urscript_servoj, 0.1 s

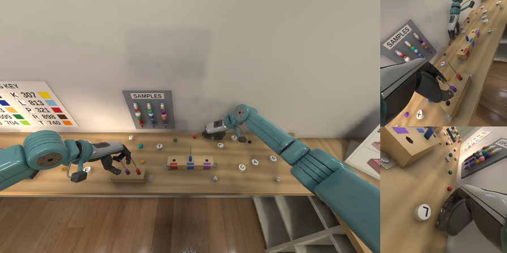R joints 59 17 -52 52 75 -58 -68, 605 -109 -3, 21 -3 -98, 18 98 0, 4, tips 17 32 106, 18 59 107, 7 43 74. L joints 32 69 -42 126 61 -53 23, 403 235 85, -7 -12 -99, -86 50 0, 15, tips 15 -26 125, 15 -68 126, 7 -44 74. Torso joints 350. Base. Head 0 45. Camera 135 0 549, 71 0 -71, 0 -100 0
servoj([1.0234, 0.2889, -0.9014, 0.9128, 1.3167, -1.0099, -1.1884]) # right
rq_move(243) # right
set_thumb([0.017, 0.032, 0.106]) # right
set_index([0.018, 0.059, 0.107]) # right
set_middle([0.007, 0.043, 0.074]) # right
servoj([0.5530, 1.1967, -0.7302, 2.2018, 1.0637, -0.9307, 0.3938]) # left
rq_move(216) # left
set_thumb([0.015, -0.026, 0.125]) # left
set_index([0.015, -0.068, 0.126]) # left
set_middle([0.007, -0.044, 0.074]) # left
set_torso([0.350])
set_base([0.000, 0.000, 0.0000])
set_head([-0.0001, 0.7853])

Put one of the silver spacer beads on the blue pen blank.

servoj([1.0218, 0.2889, -0.9021, 0.9104, 1.3160, -1.0090, -1.1910]) # right
rq_move(254) # right
set_thumb([0.018, 0.035, 0.104]) # right
set_index([0.019, 0.055, 0.106]) # right
set_middle([0.007, 0.043, 0.072]) # right
set_index([0.015, -0.067, 0.126]) # left
set_base([0.000, 0.000, -0.0001])
